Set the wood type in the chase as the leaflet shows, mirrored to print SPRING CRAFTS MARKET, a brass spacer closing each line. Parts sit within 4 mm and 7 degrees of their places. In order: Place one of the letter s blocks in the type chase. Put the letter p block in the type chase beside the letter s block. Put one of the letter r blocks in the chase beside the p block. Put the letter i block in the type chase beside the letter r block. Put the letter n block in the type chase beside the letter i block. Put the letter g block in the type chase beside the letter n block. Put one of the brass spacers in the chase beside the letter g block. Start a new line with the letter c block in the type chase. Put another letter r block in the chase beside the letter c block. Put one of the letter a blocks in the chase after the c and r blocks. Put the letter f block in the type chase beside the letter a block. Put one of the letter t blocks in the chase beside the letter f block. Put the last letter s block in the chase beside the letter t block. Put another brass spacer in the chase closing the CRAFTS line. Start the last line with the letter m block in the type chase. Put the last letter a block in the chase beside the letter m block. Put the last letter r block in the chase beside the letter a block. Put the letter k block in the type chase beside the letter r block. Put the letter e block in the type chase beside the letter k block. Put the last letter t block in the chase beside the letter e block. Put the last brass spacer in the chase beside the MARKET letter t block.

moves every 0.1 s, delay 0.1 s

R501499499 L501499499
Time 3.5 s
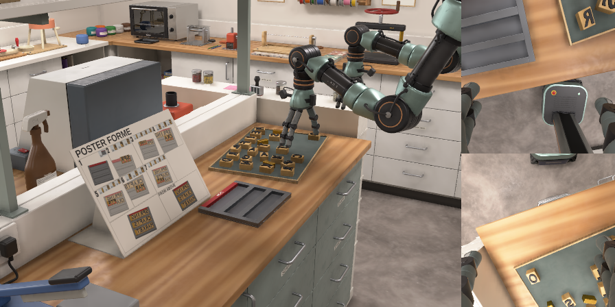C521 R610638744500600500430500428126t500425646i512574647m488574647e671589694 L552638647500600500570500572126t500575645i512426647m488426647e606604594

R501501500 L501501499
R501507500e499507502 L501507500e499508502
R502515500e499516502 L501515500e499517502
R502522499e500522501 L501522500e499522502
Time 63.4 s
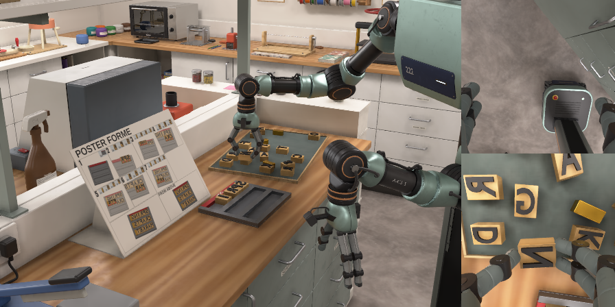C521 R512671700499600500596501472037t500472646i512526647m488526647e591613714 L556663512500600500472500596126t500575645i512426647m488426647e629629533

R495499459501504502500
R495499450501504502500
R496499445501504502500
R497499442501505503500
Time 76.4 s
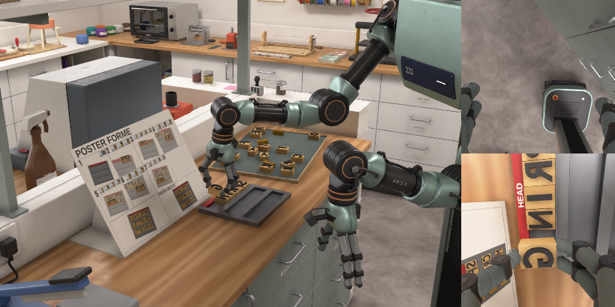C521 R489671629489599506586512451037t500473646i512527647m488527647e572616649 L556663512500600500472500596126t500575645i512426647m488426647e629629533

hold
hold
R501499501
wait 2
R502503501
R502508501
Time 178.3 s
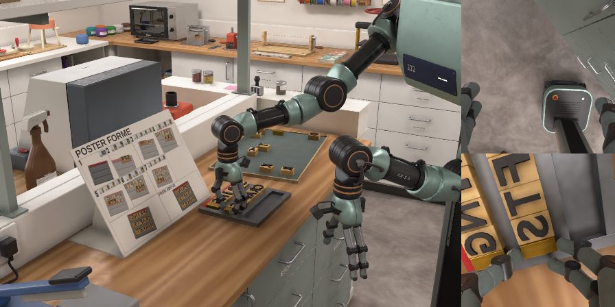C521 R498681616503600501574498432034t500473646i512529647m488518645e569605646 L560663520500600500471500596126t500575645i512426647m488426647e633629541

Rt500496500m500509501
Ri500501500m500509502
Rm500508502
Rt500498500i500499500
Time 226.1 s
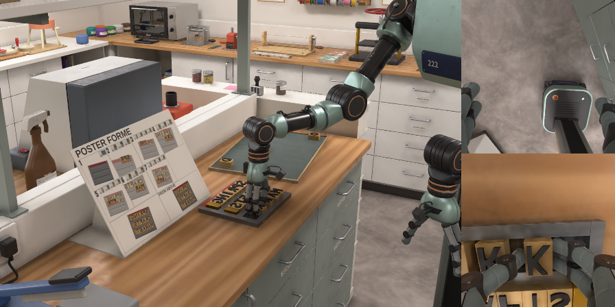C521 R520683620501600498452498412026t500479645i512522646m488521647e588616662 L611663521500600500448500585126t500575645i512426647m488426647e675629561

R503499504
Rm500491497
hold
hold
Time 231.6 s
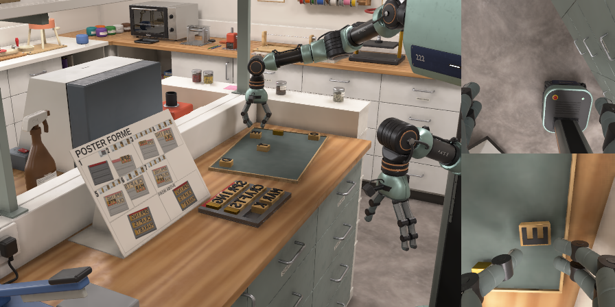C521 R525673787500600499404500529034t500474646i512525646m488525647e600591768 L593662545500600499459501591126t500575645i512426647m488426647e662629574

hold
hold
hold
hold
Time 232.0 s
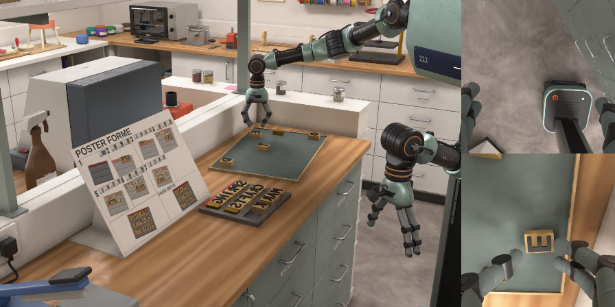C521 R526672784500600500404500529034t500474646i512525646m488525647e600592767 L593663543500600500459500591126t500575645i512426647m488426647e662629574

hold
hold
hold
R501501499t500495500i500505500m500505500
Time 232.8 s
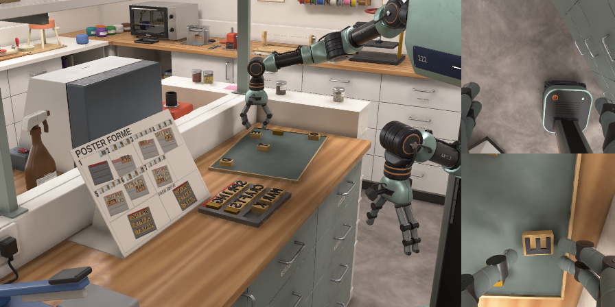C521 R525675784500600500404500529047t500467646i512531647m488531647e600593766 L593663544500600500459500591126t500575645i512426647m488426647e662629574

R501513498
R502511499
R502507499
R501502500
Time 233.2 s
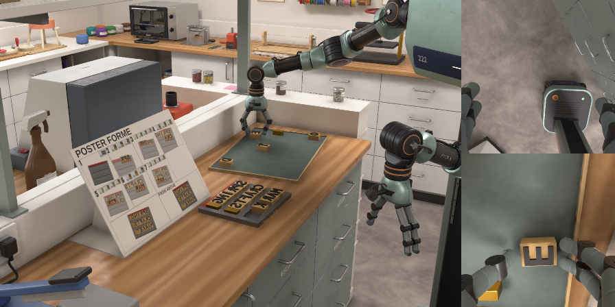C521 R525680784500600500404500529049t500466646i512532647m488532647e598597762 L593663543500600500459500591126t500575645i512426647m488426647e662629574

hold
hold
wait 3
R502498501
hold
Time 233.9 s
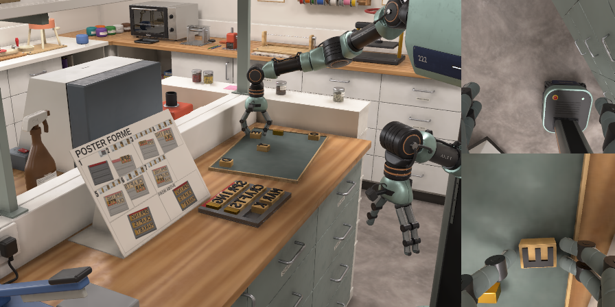C521 R525681784500600500404500529049t500466646i512532647m488532647e598597762 L593663543500600500459500591126t500575645i512426647m488426647e662629574

hold
hold
R502499499t500505500i500495500m500495500
R502500499
Rt500505500i500495500m500495500
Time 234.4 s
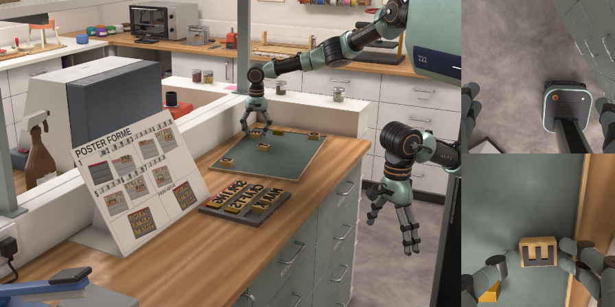C521 R525681784500600500404500529048t500467646i512532647m488532647e598597762 L593663543500600500459500591126t500575645i512426647m488426647e662629574

R501499500t500506500i500495500m500495500
Rt500501500i500495500m500495500
Rt500503499i500499499m500498499
R502497499t500507498i500496499m500496499
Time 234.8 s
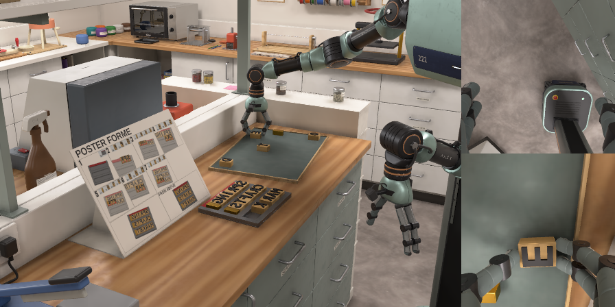C521 R525681784500600500404500529039t500471646i512527647m488527647e598597762 L593663543500600500459500591126t500575645i512426647m488426647e662629574

R502494499t500511497i500494498m500494498
R501488500t500511497i500493498m500493498
R501483500t500511497i500492498m500492498
R502481500
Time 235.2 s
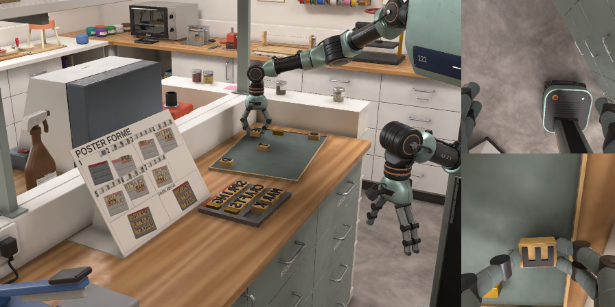C521 R525678784500600500404500529038t500472645i512527646m488527646e598596763 L593663543500600500459500591126t500575645i512426647m488426647e662629574

R502482498
R501484493
R500488486500501501500
R500492475
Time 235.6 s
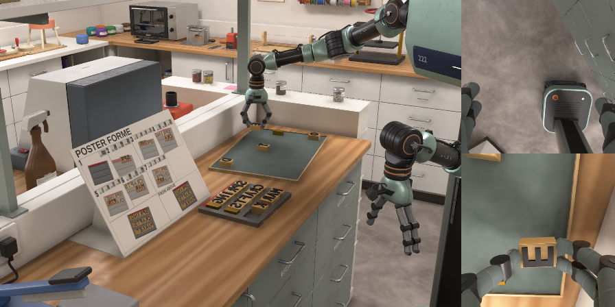C521 R525672782500600500404500529038t500472645i512527646m488527646e600592767 L593663543500600500459500591126t500575645i512426647m488426647e662629574

R499496465500502501500
R498498452500503501500
R497499442500503501500
R496499437500503502500
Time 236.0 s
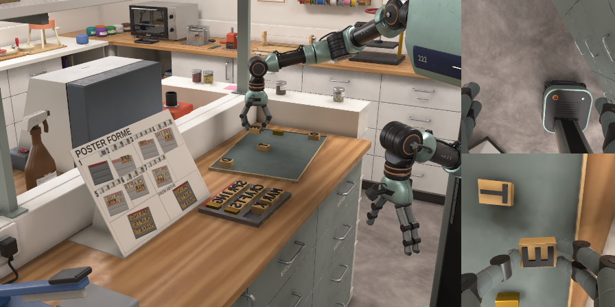C521 R524671766499600501405498532038t500472645i512527646m488527646e602593768 L593663543500600500459500591126t500575645i512426647m488426647e662629574

R496498433500503502500
R497498432500503502500
R496498432500503502500
R496499432500503501500
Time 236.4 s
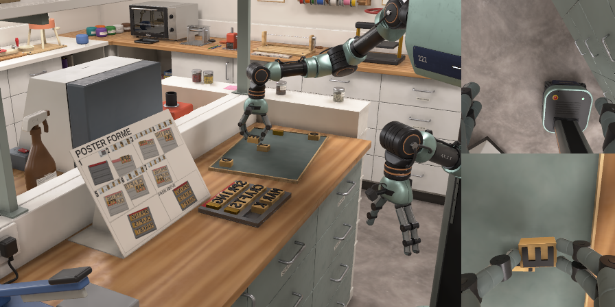C521 R521671738496600501407496536038t500472645i512527646m488527646e602605758 L593663543500600500459500591126t500575645i512426647m488426647e662629574

R496499434501503501500
R496499434501503502500
R496498434501503502500
R497498434501503502500
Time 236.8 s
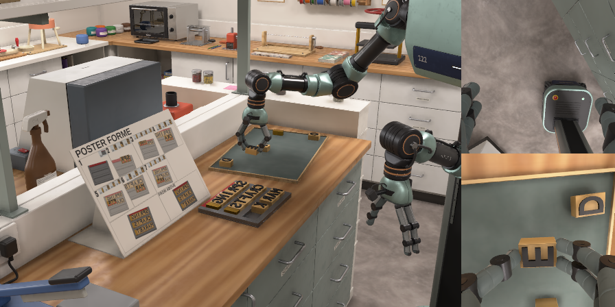C521 R519671710494600503409493541038t500472645i512527646m488527646e598619737 L593663543500600500459500591126t500575645i512426647m488426647e662629574

R497499434501502502500
R496499433500503502500
R496499433500503502500
R496499437501503502500
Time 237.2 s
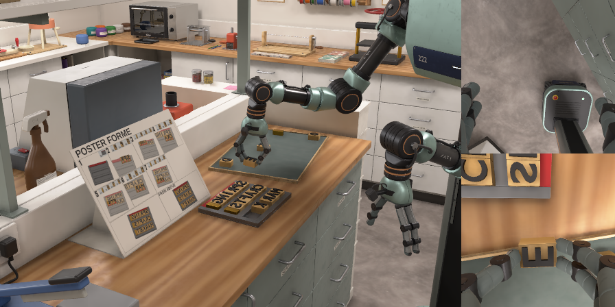C521 R516671681491600504411491545038t500472645i512527646m488527646e595624710 L593663543500600500459500591126t500575645i512426647m488426647e662629574

R497499439501503501500 L501499501
R497498447501502501500
R498499458500502502500
R499499472
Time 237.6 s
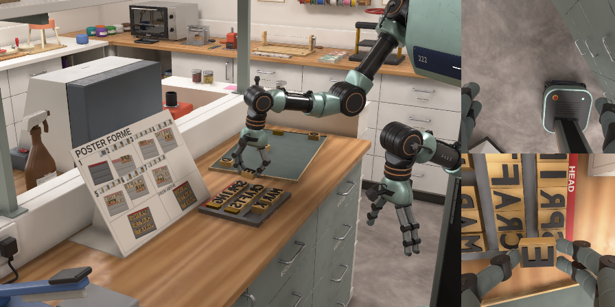C521 R514670657490599506413489547038t500472645i512527646m488527646e593621688 L593663543500600500459500591126t500575645i512426647m488426647e662629574

R500499482
R500499492500500500500
hold
hold
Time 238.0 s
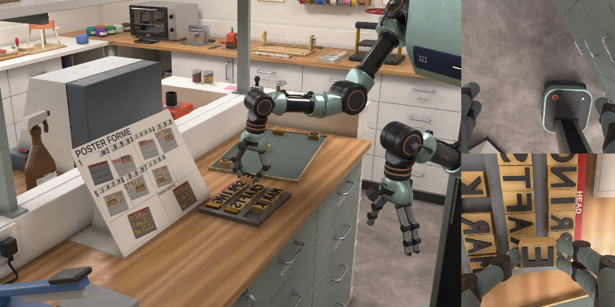C521 R514671650489599506413488548038t500472645i512527646m488527646e592618681 L593663543500600500459500591126t500575645i512426647m488426647e662629574

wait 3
R500499502
hold
R501499502
hold
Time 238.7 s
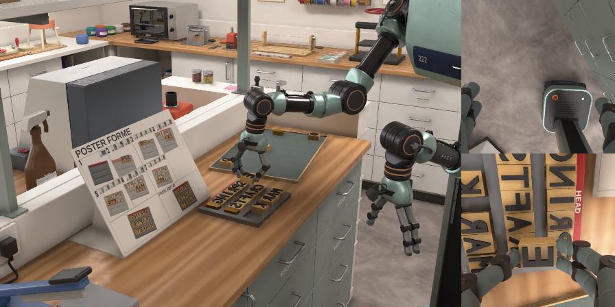C521 R513671651489599506413488548038t500472645i512527646m488527646e592618682 L593663543500600500459500591126t500575645i512426647m488426647e662629574

R501499501
hold
B503508500
B507522500
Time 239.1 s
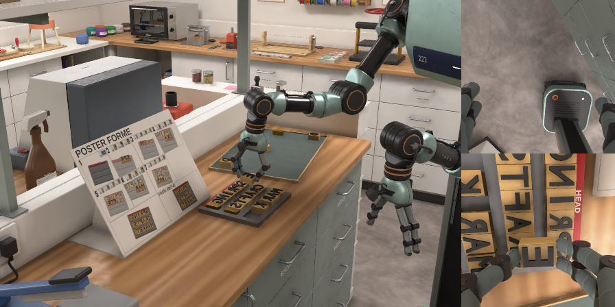C521 R513671651489599506413488548038t500472645i512527646m488527646e592618682 L593663543500600500459500591126t500575645i512426647m488426647e662629574

B512538499
B516548499
B518554499
B517553500
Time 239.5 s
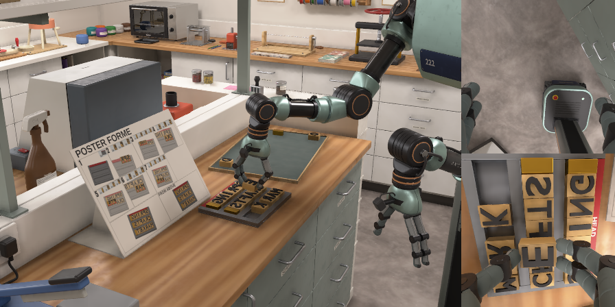C521 R515671634489599505413488548038t500472645i512527646m488527646e593618667 L595663526500600500459500591126t500575645i512426647m488426647e664629560

B514546500
B511534499
B506517499
hold
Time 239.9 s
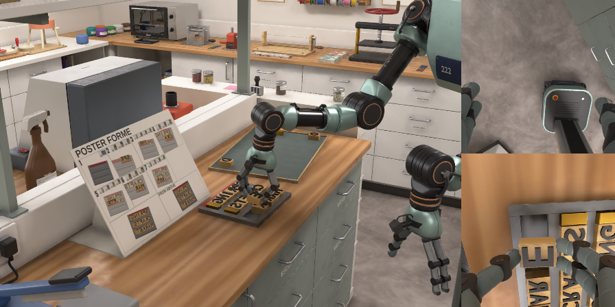C521 R518670614489599506413488549038t500472645i512527646m488527646e596618647 L597663506500600501459499591126t500575645i512426647m488426647e666629540

hold
hold
hold
hold
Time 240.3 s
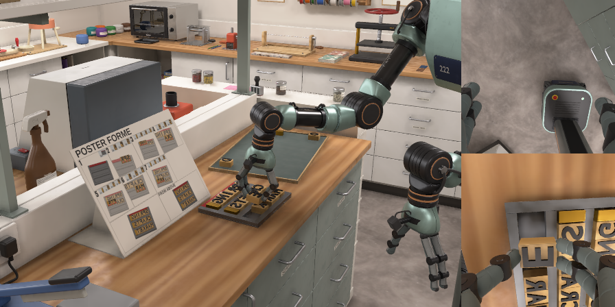C521 R517671617490599505413488549038t500472645i512527646m488527646e596618646 L596662509500600500459500591126t500575645i512426647m488426647e666629539

hold
hold
hold
hold
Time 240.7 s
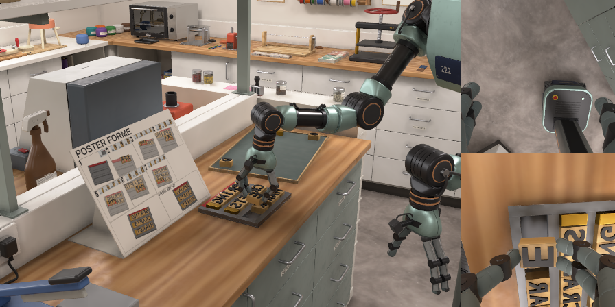C521 R517671615489599506413488549038t500472645i512527646m488527646e596618646 L597663507500600500459500591126t500575645i512426647m488426647e666629538

hold
R500503500
R499508499501500500500
R499512500
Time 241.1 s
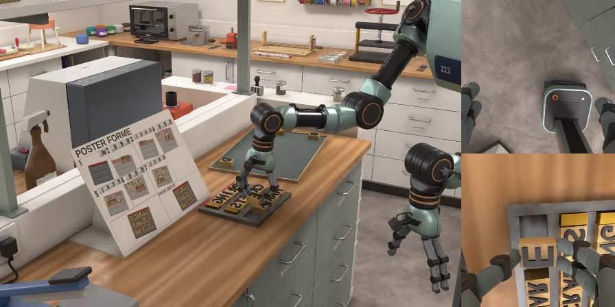C521 R517672615489599506413488549038t500472645i512527646m488527646e596618646 L597663508500600500459500591126t500575645i512426647m488426647e666629538

R500515500
R501514501
R502512501
R503507500
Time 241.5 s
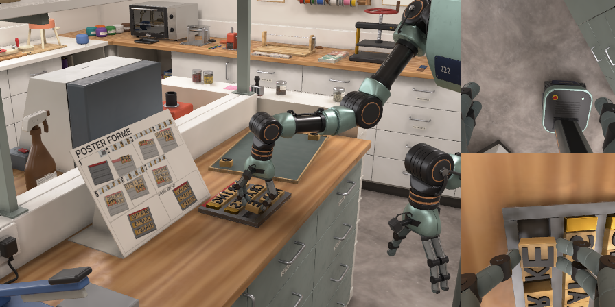C521 R517678615490599507413488549038t500472645i512527646m488527646e595617646 L596663508500600500459500591126t500575645i512426647m488426647e666629538

R504503500499500500500
R502501501498500497500
R501501504496500493500
R502502508496500492500
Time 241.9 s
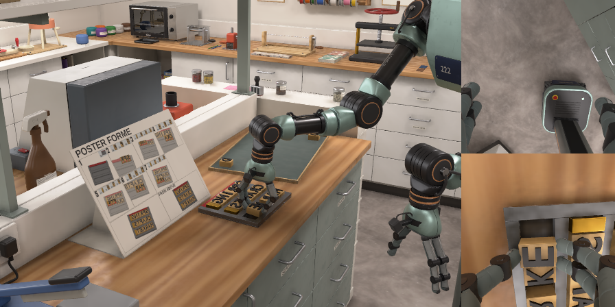C521 R517680615493600505413491549037t500473645i512527646m488527646e595617646 L597663507500600500459500591126t500575645i512426647m488426647e666629538

R505502512496500494500
R507500513498500497500
R507499513
R506499509
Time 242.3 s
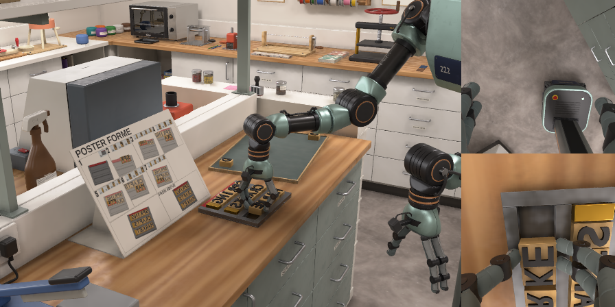C521 R519681620500600500413500549037t500473645i512527646m488527646e592617650 L596663508500600500459500591126t500575645i512426647m488426647e666629538

R504499505
hold
hold
hold
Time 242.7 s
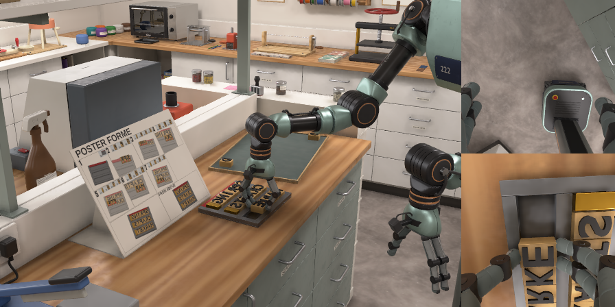C521 R520681621500600500413500549037t500473645i512527646m488527646e594618652 L596663507500600500459500591126t500575645i512426647m488426647e666629538

hold
hold
hold
R501499499
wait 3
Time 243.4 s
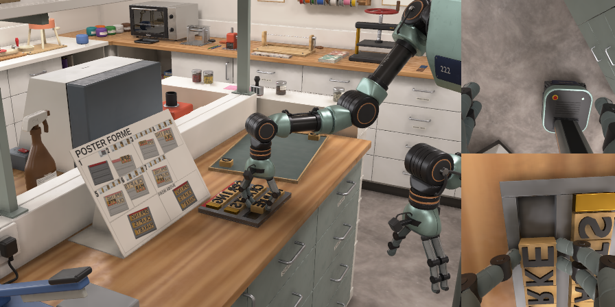C521 R520681621500600501413500549038t500473645i512527646m488527646e594618652 L596663508500600500459500591126t500575645i512426647m488426647e666629538

R501498500t500505499i500496499m500496499
Rt500499500i500499500m500499500
R501497500t500498500i500502500m500502500
Rt500497500i500503500m500503500
R501497501
R501495501
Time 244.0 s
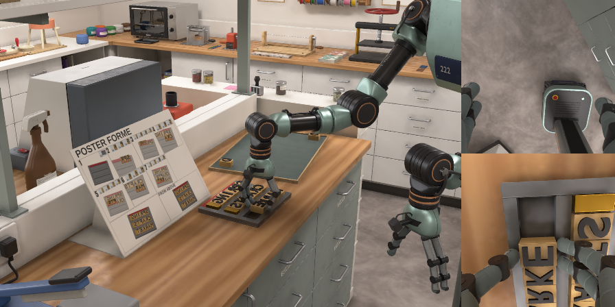C521 R520681621500600501413500549042t500470645i512529646m488529647e594618652 L596663508500600500459500591126t500575645i512426647m488426647e666629538

R501489501t500499500
R501483502
R502482507
R502485514
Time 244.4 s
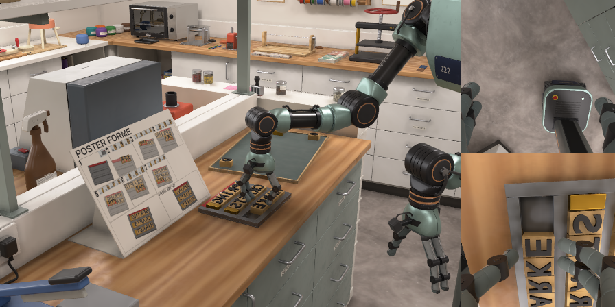C521 R520677621500600500413500549044t500469645i512530646m488530647e594618652 L596663508500600500459500591126t500575645i512426647m488426647e666629538

R503491524
R503495534
R504498546500499500500
R505499555
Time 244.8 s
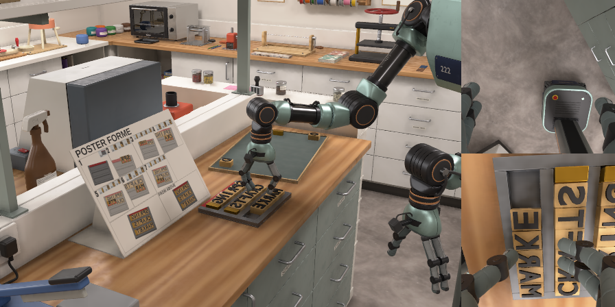C521 R521672630500600501413499549045t500469645i512530646m488530647e595621659 L596663507500600500459500591126t500575645i512426647m488426647e666629538

R505500562
R505500564499499499500
R506500564
R506499563
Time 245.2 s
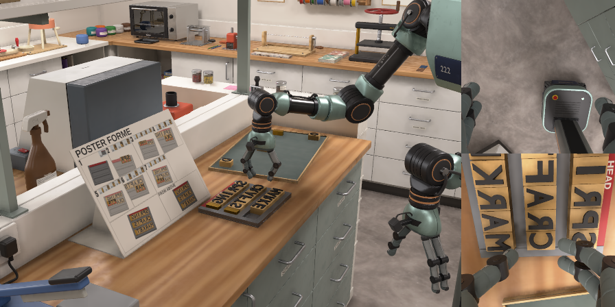C521 R523673659500600500412500547045t500469645i512530646m488530647e598623680 L596663508500600500459500591126t500575645i512426647m488426647e666629538

R505499562
R505499563
R506499562500499500500
R506499563
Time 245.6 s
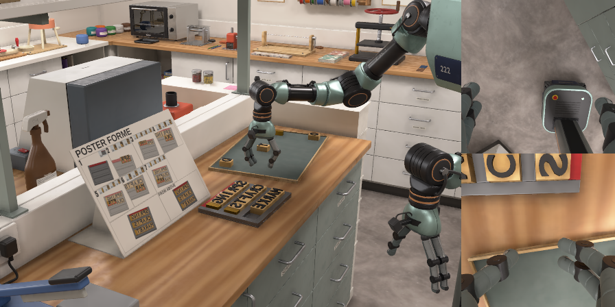C521 R525673685501600500412501547045t500469645i512530646m488530647e602617704 L596663508500600500459500591126t500575645i512426647m488426647e666629538

R506499564
R506499564
R506499562500499500500
R506499561
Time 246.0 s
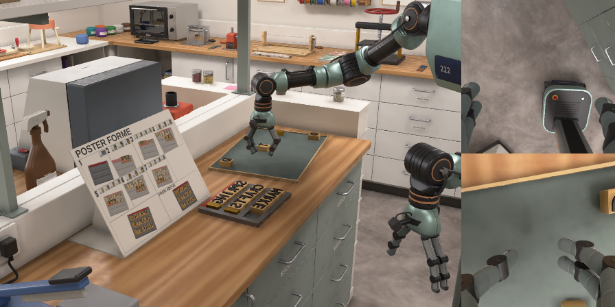C521 R527673712501600499411501546045t500469645i512530646m488530647e605604722 L596663508500600500459500591126t500575645i512426647m488426647e666629538

R506498561
R506498558
R505499549500499501500
R505499539
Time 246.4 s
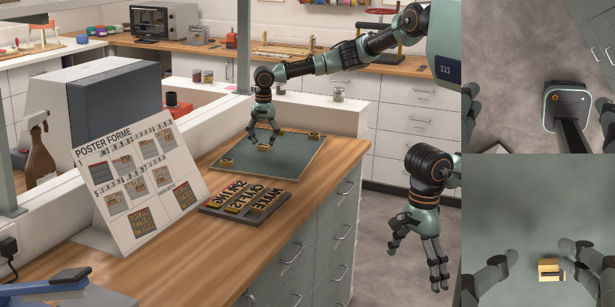C521 R529673737501600499411501545045t500469645i512530646m488530647e606594731 L596663508500600500459500591126t500575645i512426647m488426647e666629538

R504498527
R503498517501500500500
R502499507
R502499502
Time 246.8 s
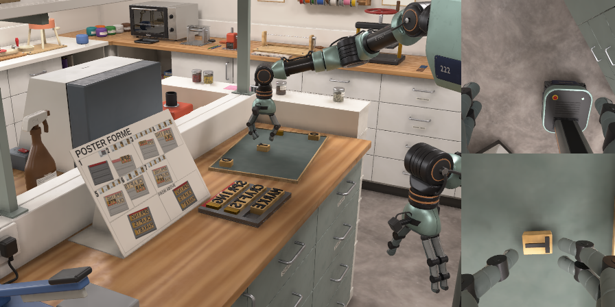C521 R530673748500600499411501545045t500469645i512530646m488530647e605591732 L596663508500600500459500591126t500575645i512426647m488426647e666629538

hold
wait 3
R501498498
hold
hold
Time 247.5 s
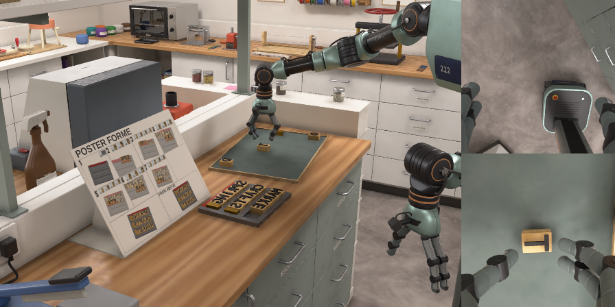C521 R530673748500600500411500545045t500469645i512530646m488530647e605592732 L596663508500600500459500591126t500575645i512426647m488426647e666629538

hold
R502504498t500498500i500502500m500502500
R503510498
R503514498
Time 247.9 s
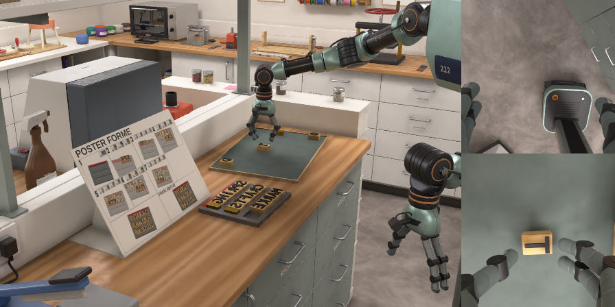C521 R531674748500600500411500545046t500468645i512531646m488531647e605592731 L596663508500600500459500591126t500575645i512426647m488426647e666629538

R502514499
R501511499
R501507499
R502503499
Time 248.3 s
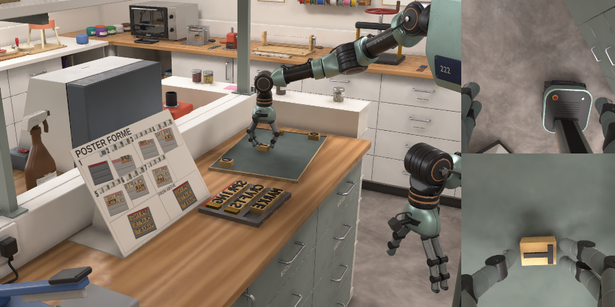C521 R531680747500600500411501545048t500467645i512532646m488532647e604596728 L596663508500600500459500591126t500575645i512426647m488426647e666629538

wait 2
R501498500
hold
Rt500504500i500496500m500496500
Rt500505500i500495500m500495500
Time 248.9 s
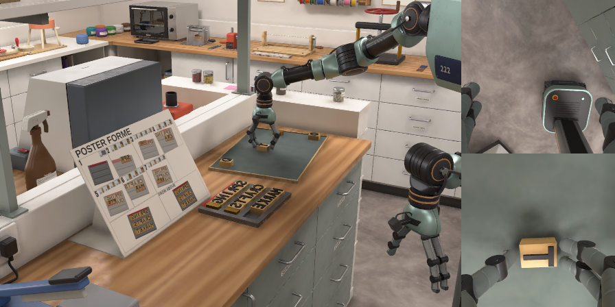C521 R531681747500600500411500545048t500467645i512532646m488532647e604597727 L596663508500600500459500591126t500575645i512426647m488426647e666629538

R502499500t500505500
R502500500t500505500i500495500m500495500
Rt500501500i500495500m500495500
R501499499t500503499i500498499m500498499
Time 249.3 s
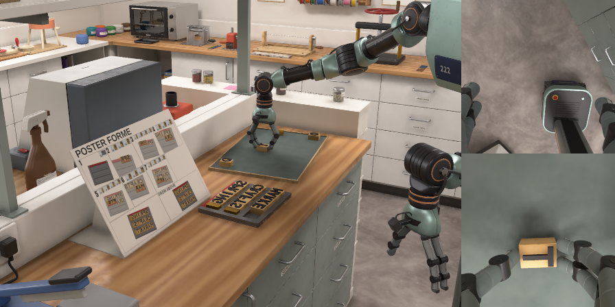C521 R531681748500600500411500545040t500471646i512528646m488528647e604597727 L596663508500600500459500591126t500575645i512426647m488426647e666629538

Rt500507498i500496499m500495499
R502497499t500511497i500494498m500494498
R502493499
R501488500i500493499m500492499
R501484500
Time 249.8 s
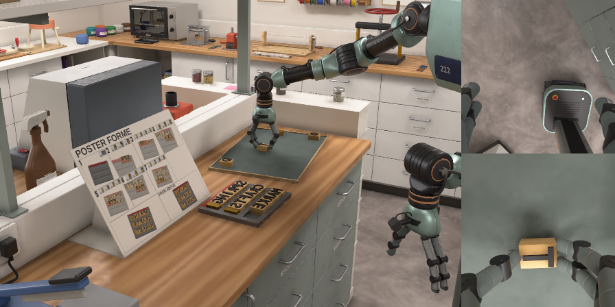C521 R531681747500600500411500545038t500472645i512527646m488527646e604597728 L596663508500600500459500591126t500575645i512426647m488426647e666629538

R502482499
R502482498m500492498
R501485493
R500487486
